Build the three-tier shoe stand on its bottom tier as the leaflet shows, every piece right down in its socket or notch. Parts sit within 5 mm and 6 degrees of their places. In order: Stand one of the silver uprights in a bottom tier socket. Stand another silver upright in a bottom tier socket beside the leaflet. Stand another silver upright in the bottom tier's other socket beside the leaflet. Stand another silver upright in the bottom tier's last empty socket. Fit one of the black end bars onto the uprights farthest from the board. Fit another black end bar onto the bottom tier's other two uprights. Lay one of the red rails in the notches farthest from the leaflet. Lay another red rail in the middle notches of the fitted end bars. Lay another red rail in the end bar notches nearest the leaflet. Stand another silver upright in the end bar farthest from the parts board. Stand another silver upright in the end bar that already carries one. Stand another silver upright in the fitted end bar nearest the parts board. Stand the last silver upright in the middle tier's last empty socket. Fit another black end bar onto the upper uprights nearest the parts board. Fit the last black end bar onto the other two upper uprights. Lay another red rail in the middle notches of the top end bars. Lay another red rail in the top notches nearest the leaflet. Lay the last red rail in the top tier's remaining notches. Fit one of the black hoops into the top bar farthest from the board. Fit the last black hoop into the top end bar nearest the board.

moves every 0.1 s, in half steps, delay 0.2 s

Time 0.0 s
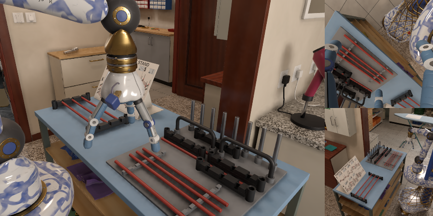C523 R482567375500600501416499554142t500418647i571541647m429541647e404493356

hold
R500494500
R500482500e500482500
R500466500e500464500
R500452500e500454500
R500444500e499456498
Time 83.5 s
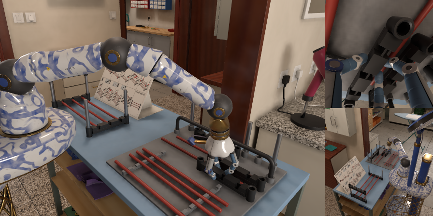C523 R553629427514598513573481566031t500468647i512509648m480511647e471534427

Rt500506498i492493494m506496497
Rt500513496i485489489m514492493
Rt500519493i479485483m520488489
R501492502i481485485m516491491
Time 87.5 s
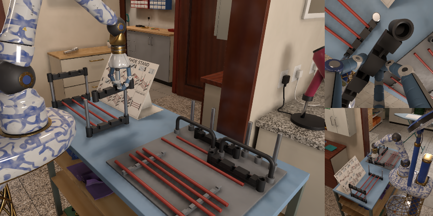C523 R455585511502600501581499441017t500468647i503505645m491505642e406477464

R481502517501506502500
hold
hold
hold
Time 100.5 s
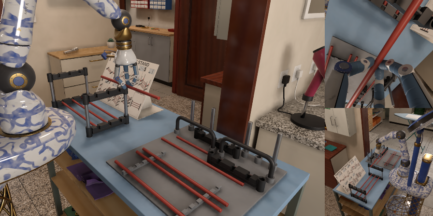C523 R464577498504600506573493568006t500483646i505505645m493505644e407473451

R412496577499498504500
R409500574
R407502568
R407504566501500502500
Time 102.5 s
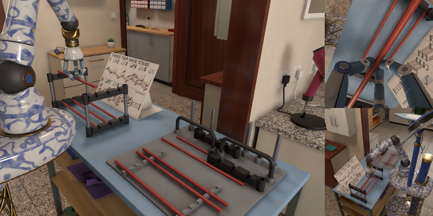C523 R397585543498600504573498569006t500482646i505505646m493505644e398479473

R492500490504502505500
R493500492503502503500
R495502493503502503500
R499508496
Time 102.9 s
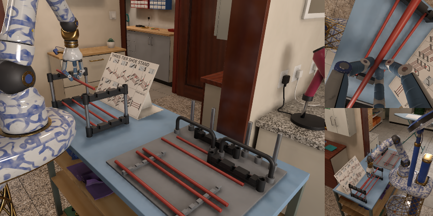C523 R396585541495600506573499568006t500482646i505505646m493505644e398478470

R502510499503500501500m513488489
R500512500
R499512498
R501510497501500502500
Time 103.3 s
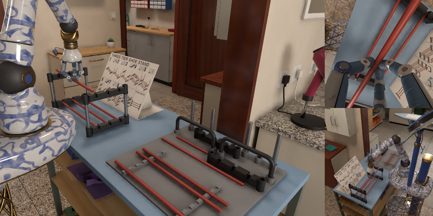C523 R395587541494599508574499567006t500482646i505505646m493505644e398477470

R505506496
R506504494
R504506494499500498500
R501510497497500497500
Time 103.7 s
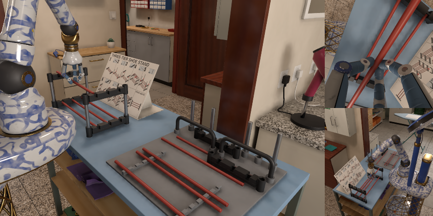C523 R396589540493599509574499567006t500482646i505504646m494505644e399478470

R500512500497500497500
R499510503497500497500
R498508501
R498504501
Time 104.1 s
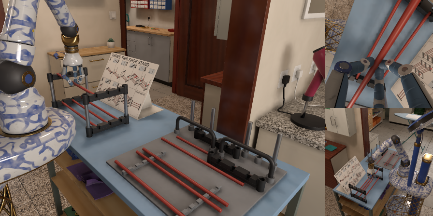C523 R396591540495600508574499567006t500482646i505504646m494505644e399478471

hold
hold
Rt500514493i492492495m511490491
Rt500506498i497497498m504496497
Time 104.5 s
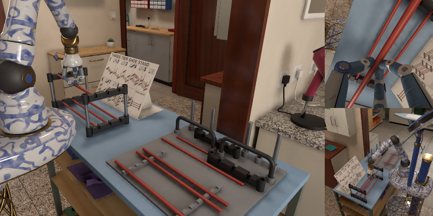C523 R396592540496600507574499567006t500482646i505504646m494505644e398479473

Rt500499500i501500500m499500500
R500500500t500499500i501500500m499501500
Rt500499500i502501500m499501500
Rt500499500i502501500m498501500
Rt500496499i506503499m495503500
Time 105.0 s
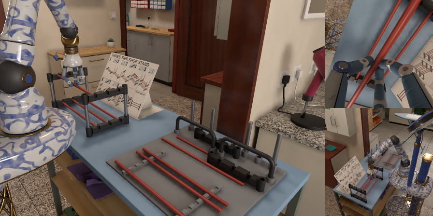C523 R396592540496600507574499567010t500480647i506506646m492506644e398479473

Rt500494499i513506499m491504501
Rt500496499i511505500m492504502
Rt500500501m494502502
R500498500t500502500i504502501m495502501
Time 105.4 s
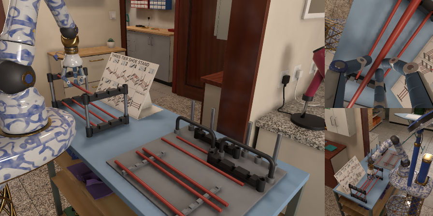C523 R396592540496600507574499567023t500475646i514509645m486509644e398479473

R499482498m497501501
R503462497t500501500
R526452489
R554454479
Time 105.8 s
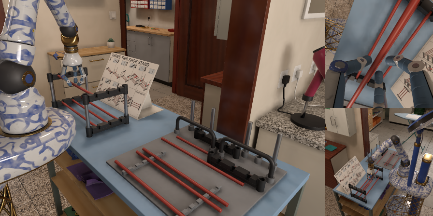C523 R396590540496600507574499567030t500477646i519512646m481511646e398478472

R579462466m499500500
R592468453
R595478444
R595486437497500499500
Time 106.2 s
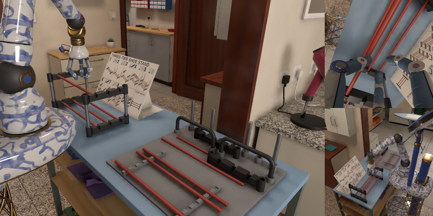C523 R408581535496600507574498567030t500477647i520512646m480511646e399475464

R591494432
R589502427
R584512420497500499500
R579518415
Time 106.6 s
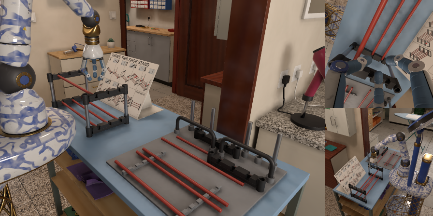C523 R427578522496600507574499568031t500477647i520512646m480511646e400473456

R572524414
R567528411497500497500
R562532411
R558534412497500497500
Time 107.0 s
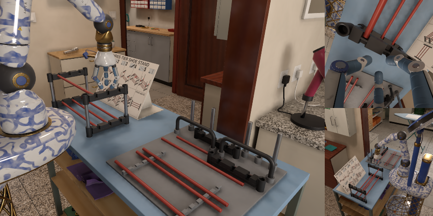C523 R444583504496600507574499568031t500477647i520512646m480511646e402473451

R557536408
R554538405496500499500
R551540404
R547542405495500498500
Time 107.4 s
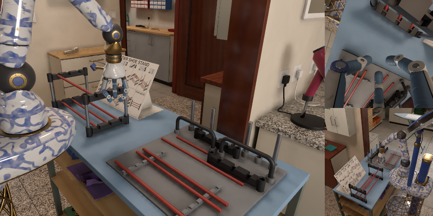C523 R456590486497600506574499568031t500477647i520512646m480511646e407473450

R546542406
R545542404
R545542404
R545542404497500497500
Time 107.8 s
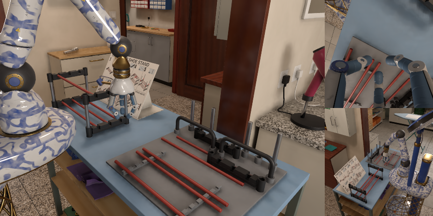C523 R466599466497600504574499568031t500477647i520512646m480511646e415475449

R544542402
R542540403495500498500
R542540403
R544540402
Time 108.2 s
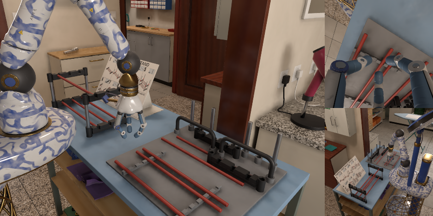C523 R476608446498600503574499568031t500477647i520512646m480511646e427479445

R544540400497500499500
R544538400
R542536403497500497500
R542532407e543542460
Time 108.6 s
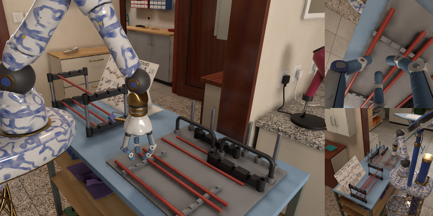C523 R485616425498600502574500568031t500477647i520512646m480511646e439486437

R535528424497500499500e536536469
R526520447497500499500
R515512471
R507504491
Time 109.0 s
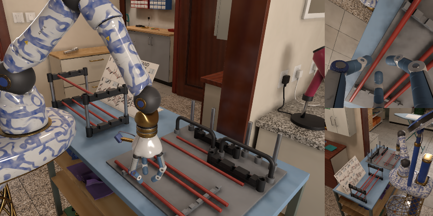C523 R493623407499600501574500568031t500477647i520512646m480511646e448495428

R502500499
hold
R501502502
R507516508
R514534516501500497500
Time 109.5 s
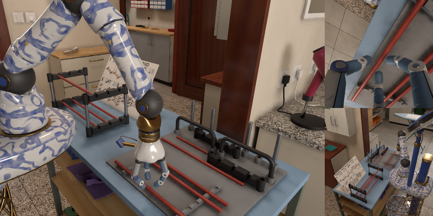C523 R494624405500600500574500568031t500477647i520512646m480511646e450497425

R512540515
R505536507
R501522502
hold
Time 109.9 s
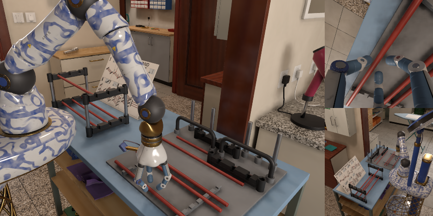C523 R497629407501600501574499568031t500477647i520512646m480511646e453500425

hold
Rt500502500i499499500m502499500
Rt500505500i497497500m504498500
Rt500505500m504498500
